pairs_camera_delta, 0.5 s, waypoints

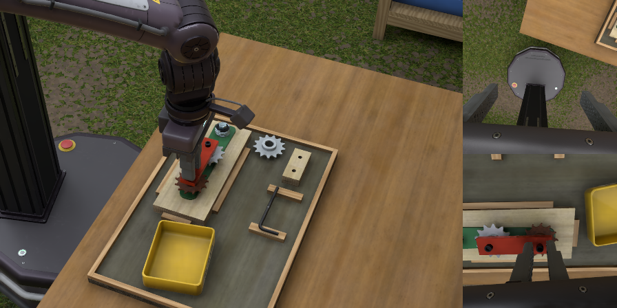R -64 21 1183, -1 69 73, -30 69 -66, 17. L -97 -427 1290, -2 69 73, -14 72 -68, 110. Camera 956, 1 -69 -72

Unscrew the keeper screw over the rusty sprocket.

R: position x=-1 y=+0 z=+0 rotation rx=-1.0 ry=+45.2 rz=+48.0 | L: position x=+0 y=+0 z=+0 rotation rx=-0.1 ry=+0.0 rz=+0.0
